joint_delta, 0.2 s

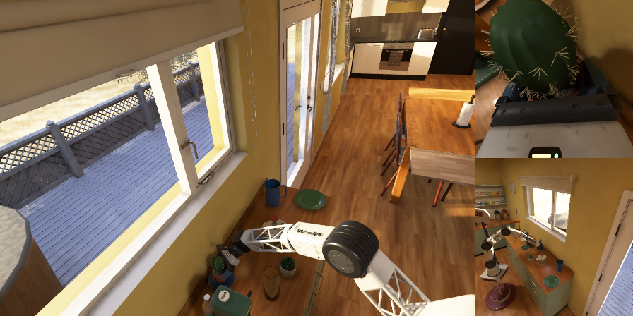R joints -28 5 44 83 72 62 57, 695 540 976, -25 82 -51, 96 28 0, 89. Camera -95 564 2142, 81 -20 -55, -30 -95 -10

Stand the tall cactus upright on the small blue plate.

R501505502499502504496490
